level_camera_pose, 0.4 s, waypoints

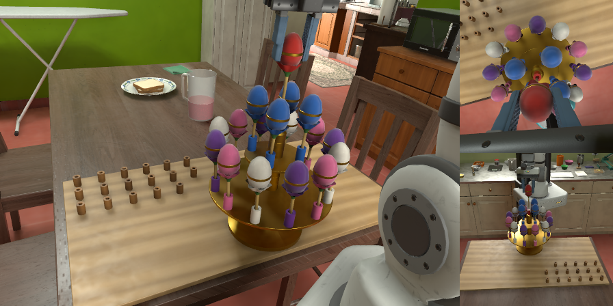R 114 133 600, -3 99 10, 97 1 24, 40. Base. Camera 535, 3 49 87, 100 -7 0
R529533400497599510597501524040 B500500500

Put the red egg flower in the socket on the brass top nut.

R529535400497599510597500524035
